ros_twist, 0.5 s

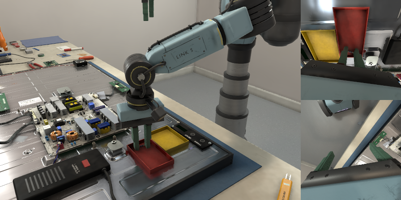R 414 81 1103, 0 0 -100, 0 100 0, 110. L 315 681 848, 1 -1 -100, 86 50 0, 19. Camera 170 1226 1245, 19 -88 -43, -98 -20 -3

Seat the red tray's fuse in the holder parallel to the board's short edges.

right_twist: {linear: {x: 0.000, y: 0.000, z: 0.000}, angular: {x: 0.00, y: 0.00, z: 0.00}}
right_gripper: {position: 0.110}
left_twist: {linear: {x: 0.072, y: -0.039, z: 0.107}, angular: {x: 0.01, y: 0.01, z: 0.12}}
left_gripper: {position: 0.015}
